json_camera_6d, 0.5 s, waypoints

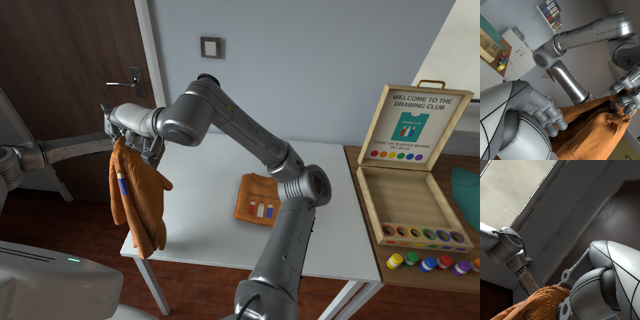R -282 -40 631, -47 45 76, -75 -66 -7, 0, tips 17 41 135, 27 54 136, 8 57 136, -11 52 132. L -308 7 733, -2 70 -72, -100 -4 -1, 40, tips 14 -24 134, 25 -80 135, 6 -80 135, -11 -82 131. Base. Camera 863, 4 -72 -70
{"right": {"position": [-0.282, -0.040, 0.631], "rotation": [-0.465, 0.603, -0.648, -0.749, -0.658, -0.075], "gripper": 0.000, "thumb": [0.017, 0.041, 0.135], "index": [0.027, 0.054, 0.136], "middle": [0.008, 0.057, 0.136], "ring": [-0.011, 0.052, 0.132]}, "left": {"position": [-0.308, 0.007, 0.733], "rotation": [0.036, -0.717, -0.696, -0.999, -0.042, -0.008], "gripper": 0.040, "thumb": [0.014, -0.024, 0.134], "index": [0.025, -0.080, 0.135], "middle": [0.006, -0.080, 0.135], "ring": [-0.011, -0.082, 0.131]}, "base": [0.000, 0.000, 0.000]}

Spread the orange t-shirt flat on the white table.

{"right": {"position": [-0.282, -0.040, 0.631], "rotation": [-0.465, 0.603, -0.648, -0.750, -0.658, -0.074], "gripper": 0.000, "thumb": [0.022, 0.077, 0.119], "index": [0.019, 0.034, 0.127], "middle": [0.006, 0.045, 0.130], "ring": [-0.011, 0.052, 0.132]}, "left": {"position": [-0.307, 0.010, 0.729], "rotation": [0.031, -0.715, -0.699, -0.999, -0.042, -0.002], "gripper": 0.044, "thumb": [0.013, -0.021, 0.134], "index": [0.025, -0.081, 0.135], "middle": [0.006, -0.081, 0.135], "ring": [-0.011, -0.082, 0.131]}, "base": [0.000, 0.000, 0.000]}
